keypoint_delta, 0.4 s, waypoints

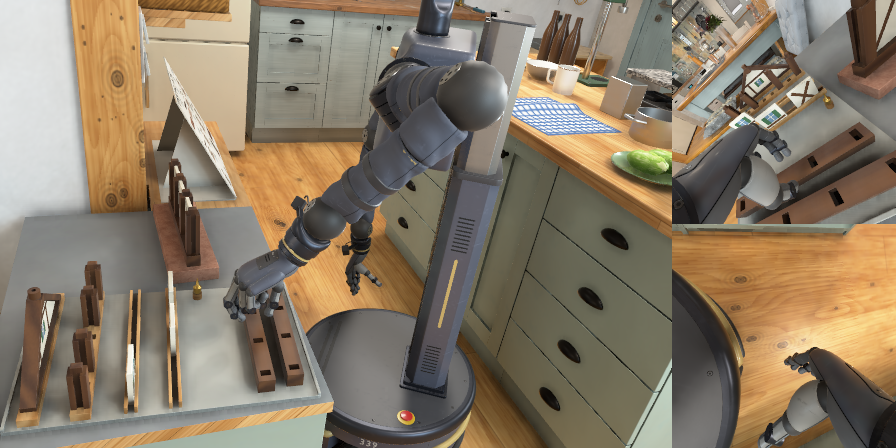R 235 1125 1623, 60 74 -31, -61 67 44, 96, tips 15 -12 123, 21 106 124, 4 106 125, -13 107 122, -28 104 102. L -70 649 831, 0 100 1, 96 0 28, 35, tips 15 -22 124, 24 -72 126, 7 -72 125, -10 -40 66, -22 -40 59. Base. Camera 1413, 6 48 88, 99 -12 0

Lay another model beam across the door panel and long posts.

R500500500 L502517500498500497498499498t500500500i500500500m500500500r500500500l501500499 B500500500
